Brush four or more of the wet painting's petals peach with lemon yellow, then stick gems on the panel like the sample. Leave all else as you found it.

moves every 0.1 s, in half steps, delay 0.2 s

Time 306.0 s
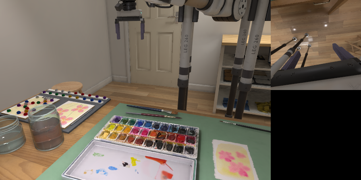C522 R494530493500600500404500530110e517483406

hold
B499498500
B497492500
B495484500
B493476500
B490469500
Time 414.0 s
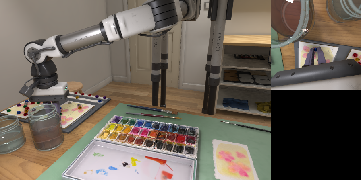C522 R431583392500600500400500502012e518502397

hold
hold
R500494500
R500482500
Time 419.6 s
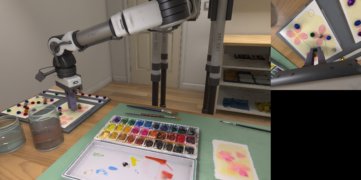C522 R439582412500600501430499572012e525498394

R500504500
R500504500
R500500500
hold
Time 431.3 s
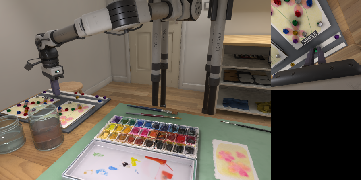C522 R409583452499600500431500572012e491501418

R511492427
R514494403
R518496391
R518498391
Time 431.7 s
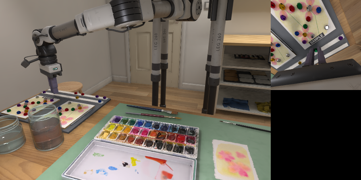C522 R410579446499600500431500572012e494499414

R518500391
R518500391
R518500391
R517502395
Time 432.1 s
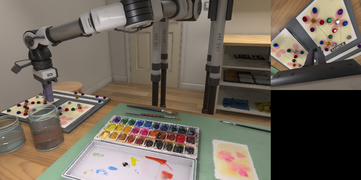C522 R414578424499600500431499572012e502499407

R513506413
R510510437
R504516466
R502518486
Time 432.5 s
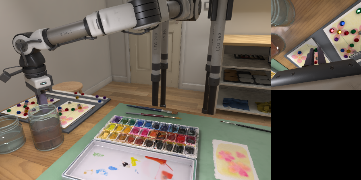C522 R418578400500600500431499572012e507501404

R500514500
hold
hold
hold
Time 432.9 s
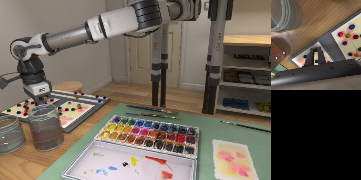C522 R419581396500600500431500572012e507503404

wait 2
R498504498
R498506498
R498506498
R500504500
R500504500
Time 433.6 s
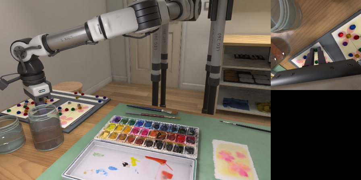C522 R419582396500600500431500572012e507503404

R500504500
R500500500
hold
hold
hold
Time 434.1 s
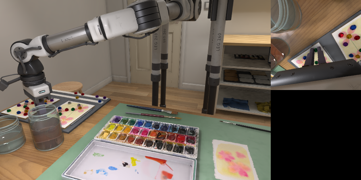C522 R419583396500600500431500572012e507503404

hold
hold
hold
R500502500
hold
hold
R500502500500500500510
R500502500500500500508
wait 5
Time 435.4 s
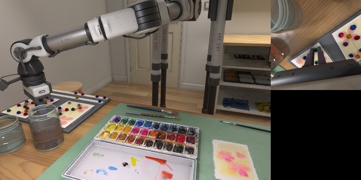C522 R419583396500600500431500572012e507503404

hold
R500492500
R500482500
R495476509500500500503
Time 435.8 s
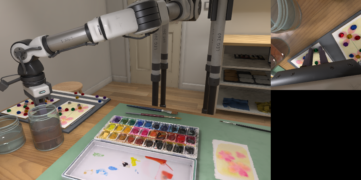C522 R419583396500600500431500572020e507504404

R488482531
R476488559
R465492584
R459494598
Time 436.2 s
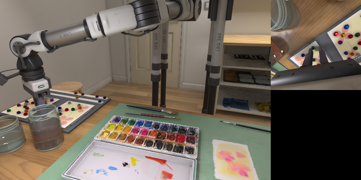C522 R418579398499600500431500572020e506501404

R458498604
R458500604
R456500603
R456500603
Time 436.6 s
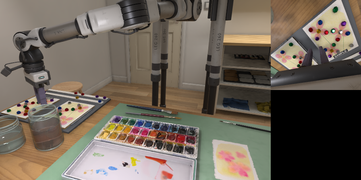C522 R409578419500600500431500572023e498501410

R456500603
R456500603
R456500603
R462506594
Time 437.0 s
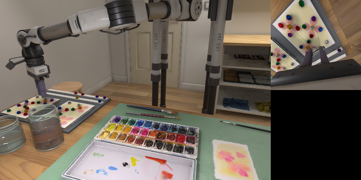C522 R400578441500600500431500572023e488501421

R470514573500500500500
R480516546
hold
R498502504
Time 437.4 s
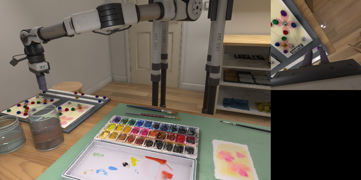C522 R393580458500600500431500572023e479503434

hold
R500500500
hold
hold
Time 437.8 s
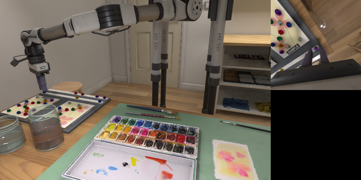C522 R392580459500600500431500572023e478504436

R500510500
R502520500500500498476
R502518502
hold
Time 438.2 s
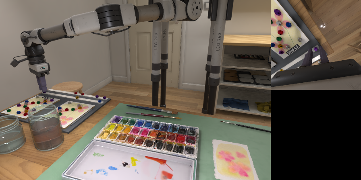C522 R392582459500600500431500572023e478504436

hold
hold
hold
hold
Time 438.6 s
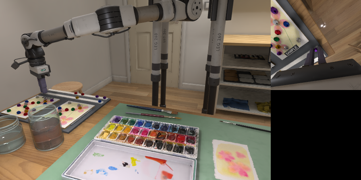C522 R392583460501600500431500572012e477506437

hold
R500486498
R502472496
R511472479
R524484457
R539492428
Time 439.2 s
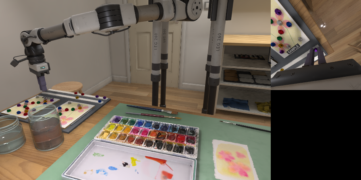C522 R392580459500600500431500572012e478504436

R554494410
R559496399
R560498397
R557500398
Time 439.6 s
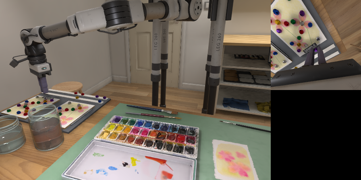C522 R399578447500600500431500572012e485501424

R559500399
R560500397
R557502400
R547506419
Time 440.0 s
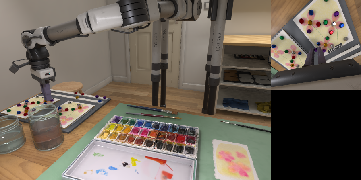C522 R413578423500600500431500572012e499500410

R534510442
R518516470
R505518489
R500514498
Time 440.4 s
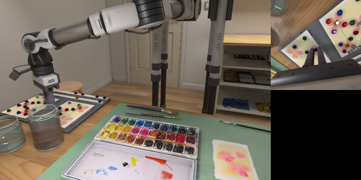C522 R422579408501600500431500572012e509500402

hold
hold
hold
hold
R500502500
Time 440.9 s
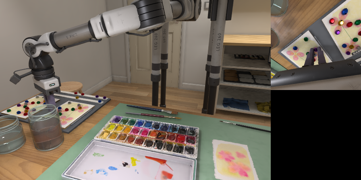C522 R422581407501600500431500572012e510501402

R500504500
R500506500
R500506500
R500506500
R500506500
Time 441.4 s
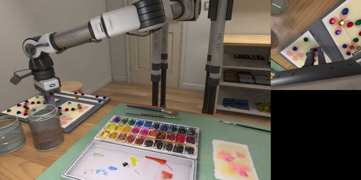C522 R422582407501600500431500572012e510501402

hold
R500500500
hold
hold
